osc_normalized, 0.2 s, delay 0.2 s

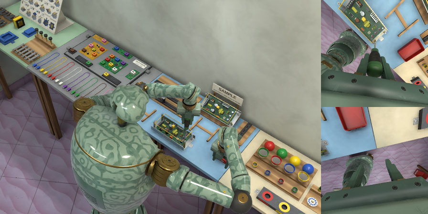R 385 -341 170, 1 0 -100, 0 -100 0, 58. L 437 -95 226, 0 0 -100, 56 -83 0, 29. Base. Camera -539 -695 1602, 52 41 -75, 64 -77 2

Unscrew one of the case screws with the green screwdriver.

[0.000, 0.000, 0.000, 0.000, 0.000, 0.000, -0.05, -0.003, -0.002, -0.021, 0.000, 0.000, 0.000, 0.65, 0.000, 0.000, 0.000]
